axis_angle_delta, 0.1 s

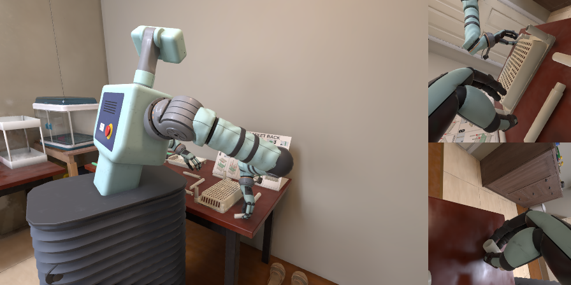R 399 -231 625, -22 13 -97, -53 -85 0, 15, tips 13 23 105, 20 51 106, 5 51 105. L 418 144 705, 37 -22 -90, -16 94 -29, 34, tips 13 -16 104, 20 -63 106, 5 -63 106. Base. Camera -182 -720 1109, 63 74 -24, 77 -64 2

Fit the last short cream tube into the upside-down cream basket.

right position: 0.0 0.1 0.3; gripper: 0.0; thumb: 0.0 0.4 -0.1; index: -0.1 -0.2 -0.1; middle: 0.0 -0.1 -0.1
left position: 0.0 0.0 0.0; gripper: 3.4; thumb: 0.0 0.1 0.0; middle: 0.0 0.0 0.0
base: 0.0 0.0 0.0
